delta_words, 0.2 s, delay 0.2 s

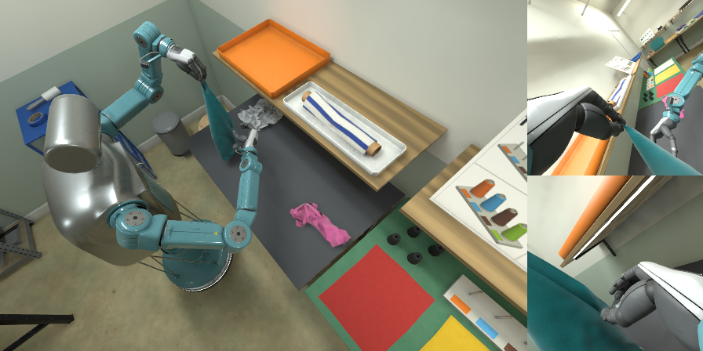R -219 820 717, -69 17 70, 71 0 70, 29, tips 15 25 124, 21 69 125, 4 70 126. L -301 571 747, 39 91 -17, -83 43 36, 0, tips 14 -45 123, 22 -50 126, 4 -42 122. Base. Camera 1073, -11 86 50, 99 13 0

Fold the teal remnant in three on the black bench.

R left 1 away 2 ccw 5 open 1t500500500i500500500m500500500 Lt504478489i496519491m501504498 B500500500
